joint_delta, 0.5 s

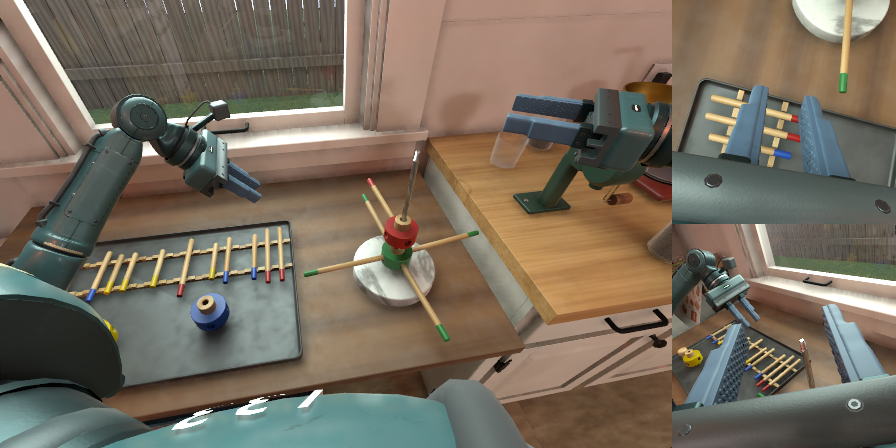R joints 98 47 -103 91 9 38 -98, 544 -56 431, 18 98 -6, 98 -18 0, 56. L joints 18 47 6 101 78 -90 136, 482 342 239, 39 -51 -77, -83 -56 -4, 25. Torso joints 480. Base. Head 21 45. Camera 105 29 610, 66 25 -71, 36 -93 0

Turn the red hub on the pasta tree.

R429429464435471501446500 L508565442406508455156500 B500500500 E499500
